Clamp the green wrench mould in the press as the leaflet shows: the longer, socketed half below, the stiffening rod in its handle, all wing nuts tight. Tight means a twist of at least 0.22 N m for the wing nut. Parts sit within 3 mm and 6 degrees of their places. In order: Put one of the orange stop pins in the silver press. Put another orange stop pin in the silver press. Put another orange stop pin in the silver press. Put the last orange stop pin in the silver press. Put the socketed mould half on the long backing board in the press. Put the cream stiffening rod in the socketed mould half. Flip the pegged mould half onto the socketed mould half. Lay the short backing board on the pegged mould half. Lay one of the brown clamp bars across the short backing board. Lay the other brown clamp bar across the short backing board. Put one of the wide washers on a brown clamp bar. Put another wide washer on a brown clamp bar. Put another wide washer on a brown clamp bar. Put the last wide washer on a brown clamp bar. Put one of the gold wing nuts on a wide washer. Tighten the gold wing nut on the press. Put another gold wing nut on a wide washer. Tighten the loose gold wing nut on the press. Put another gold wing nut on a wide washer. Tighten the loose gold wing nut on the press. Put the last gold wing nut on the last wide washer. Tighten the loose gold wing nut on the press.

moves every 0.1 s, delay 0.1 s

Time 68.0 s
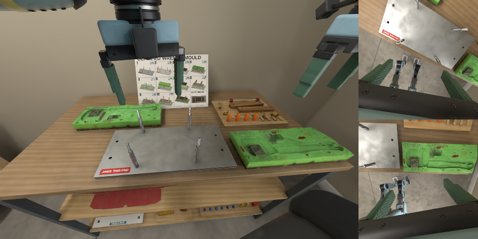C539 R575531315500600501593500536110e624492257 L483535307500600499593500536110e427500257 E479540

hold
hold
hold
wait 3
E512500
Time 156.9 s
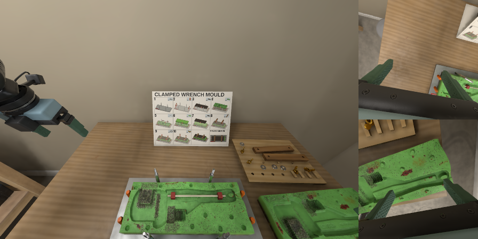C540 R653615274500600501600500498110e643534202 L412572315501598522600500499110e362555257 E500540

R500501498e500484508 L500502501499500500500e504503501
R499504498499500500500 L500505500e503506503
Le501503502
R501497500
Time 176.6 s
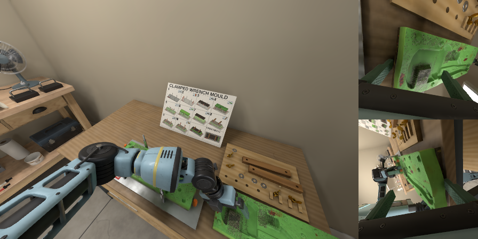C540 R619631246417538540534593483110e644537230 L546637278551582475574443464110e441583297 E500540

R496496502
R496493502
R497489502
R498487501
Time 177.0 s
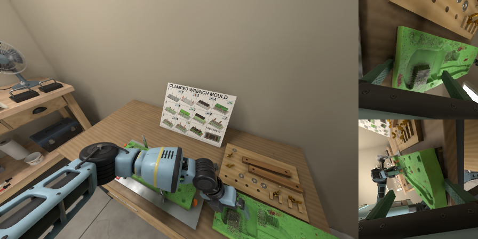C540 R618630246417539540535592483110e644534231 L547637278551582475574443463110e442583297 E500540

R498488501
R498491501
R497494502 L501500499
R495496503 L502500499
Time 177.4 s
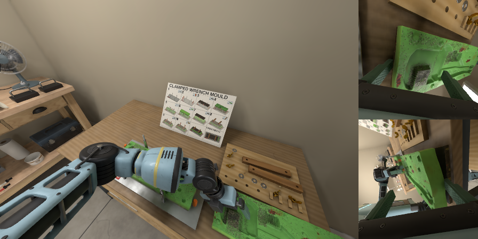C540 R618627246417538540534592483110e643532232 L547637278551582475574443464110e442583297 E500540

R494497503 L503499498
R493497504 L504498498
L504496498
L504493498
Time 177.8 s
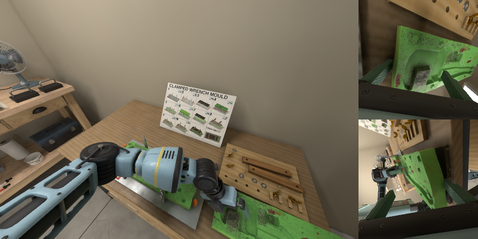C540 R618627246417540540536592482110e643531233 L547637278550583475575444464110e442583297 E500540

R494496503 L505488497
L505484496
R494495502 L505485496499501497500
L505488496
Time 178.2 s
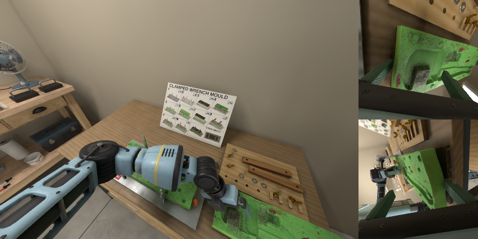C540 R618627246418540540536591482110e643531233 L547634278550583475575444464110e442581297 E500540

L505491497
hold
hold
hold
R495492503503500505500 L505490496
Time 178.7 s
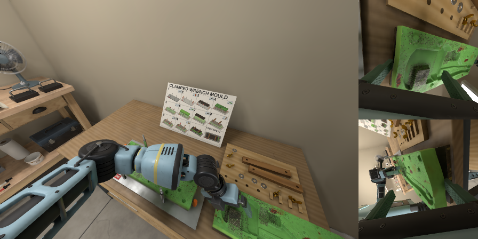C540 R618627246418541540536591482110e643531233 L547633278550583475575444464110e442581298 E500540

R495486503504500507500 L505485496
R496480502504501509500 L505479496
R497476502505501510500 L505475496
R497473502506500511500 L505472496499500496500e500488504
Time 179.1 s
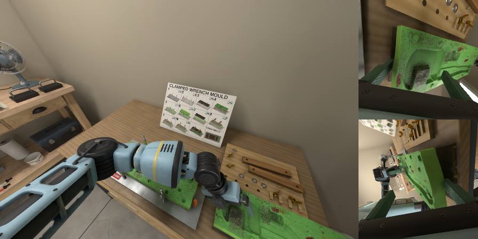C540 R618622246416535541531594484110e642530233 L547629278550583475575444464110e442579298 E500540

R496473502506500512500 L504472497
R494474503506500513500 L502474498
R491475505506501513500 L499475499
R486475507507501513500 L494475501
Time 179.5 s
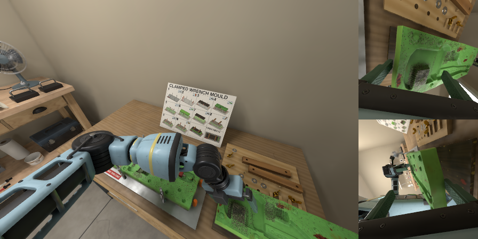C540 R619612246412522542519598490110e642528233 L546619279551583475574444464110e441574300 E500540

R483475508507500513500 L490475503
R481479509506500512500 L488479505
R480484510505500511500 L488483505499501497500
R480489509504500509500 L488488505499501496500
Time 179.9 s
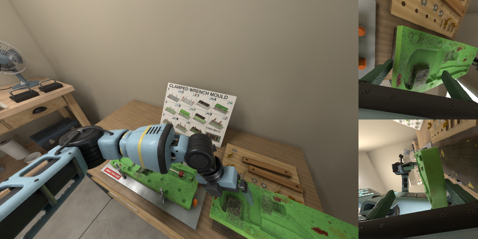C540 R613604249410508544507600496110e642526233 L540612281551582475574443465110e436570301 E500540

R482493508504500506481 L489490504498501494500
R488495506503500504500 L493487502497501492500
R493496503502500504462 L498484500496501491500
R496496502501500503500 L500481499495501489500
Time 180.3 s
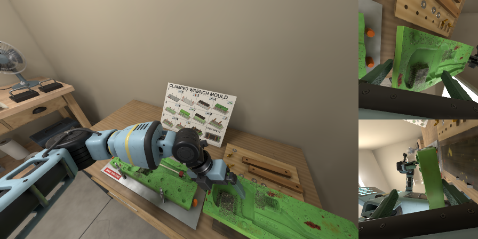C540 R608603251410502544502600499088e642526233 L536608284557577472570436467110e428571300 E500540

R497497501501500502471 L499479500495500487500e483508494
L498478500494500485500e481511493
R496496501501500502474 L496478500494501484500
L496480500493501484500
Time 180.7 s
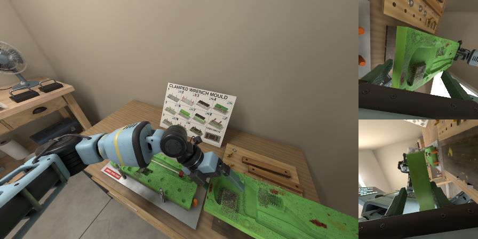C540 R608603251410502544502600499046e642527233 L534601284570563466557422473110e420575298 E500540

R497496502501500502461 L496482501493500484500
L496487501492500483500
L495491501492501482500
L496492501492500481500
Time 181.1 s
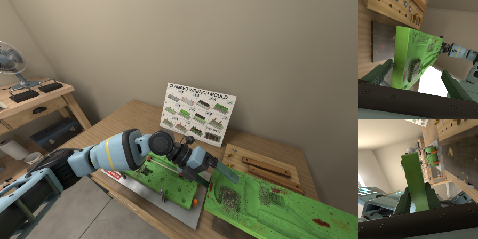C540 R608603251410502543501600499031e642527233 L532596285582541460537409483110e413585292 E500540

L497493500492500481500
L499493499492501481500
L500494498492501482500
L502494497493501484500
